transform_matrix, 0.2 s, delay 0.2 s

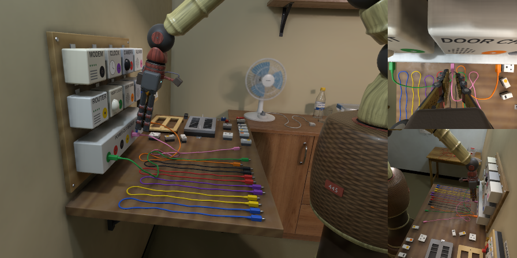R 688 -367 150, 18 -9 -98, -42 -91 1, 18. Base. Camera 859 451 405, -38 -87 -31, -92 38 4
matrix: 0.888 -0.422 0.182 0.688 -0.412 -0.907 -0.090 -0.367 0.203 0.005 -0.979 0.150; gripper: 0.018
base: 0.000 0.000 0.000

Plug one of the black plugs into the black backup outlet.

matrix: 0.976 0.099 0.196 0.639 0.094 -0.995 0.036 -0.339 0.198 -0.016 -0.980 0.183
